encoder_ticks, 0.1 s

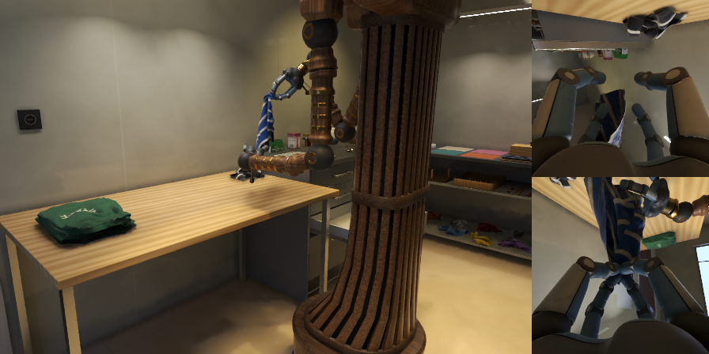R joints 7 20 -9 140 43 -116 -61, 583 -65 1298, 44 59 -67, -28 80 53, 8, tips 0 -13 174, 14 0 174, -1 14 174, -9 -3 172. L joints -8 -8 7 94 88 -54 -136, 631 14 981, 57 -82 -9, 55 46 -70, 76, tips 0 47 179, 48 0 179, 0 -48 179, -48 0 179. Torso joints 549. Base. Camera -762 1408 1319, 67 -71 -22, -72 -69 0
2124,2271,1949,3637,2538,732,1353,8,0,-13,174,14,0,174,-1,14,174,-9,-3,172,1955,1957,2133,3118,3045,1428,495,76,0,47,179,48,0,179,0,-48,179,-48,0,179,549,0,0,2048

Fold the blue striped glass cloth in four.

2124,2271,1949,3637,2539,733,1352,0,0,9,159,-20,0,148,0,-18,149,18,0,149,1954,1960,2130,3115,3044,1433,497,48,0,38,176,35,0,175,0,-35,175,-35,0,175,549,0,0,2048
